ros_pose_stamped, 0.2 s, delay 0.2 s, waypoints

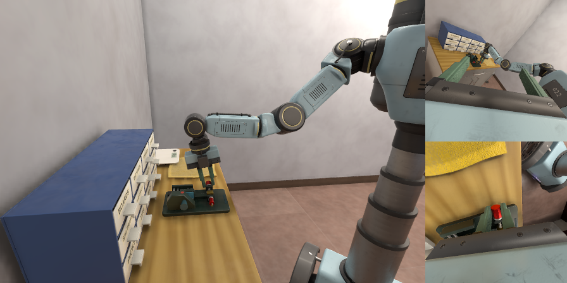R 437 -529 851, -11 17 -98, -70 69 20, 21. L 494 111 1247, -5 -100 -7, -92 1 39, 110. Camera 929 -132 1226, -75 -58 -33, -61 79 1
right_pose: {position: {x: 0.4366, y: -0.5295, z: 0.8513}, orientation: {x: 0.380, y: -0.919, z: -0.100, w: 0.017}}
right_gripper: {position: 0.0206}
left_pose: {position: {x: 0.4936, y: 0.1111, z: 1.2473}, orientation: {x: 0.601, y: -0.417, z: 0.362, w: 0.578}}
left_gripper: {position: 0.1100}

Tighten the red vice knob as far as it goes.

right_pose: {position: {x: 0.4345, y: -0.5266, z: 0.8491}, orientation: {x: 0.382, y: -0.913, z: 0.123, w: -0.074}}
right_gripper: {position: 0.0168}
left_pose: {position: {x: 0.4940, y: 0.1115, z: 1.2470}, orientation: {x: 0.601, y: -0.417, z: 0.362, w: 0.578}}
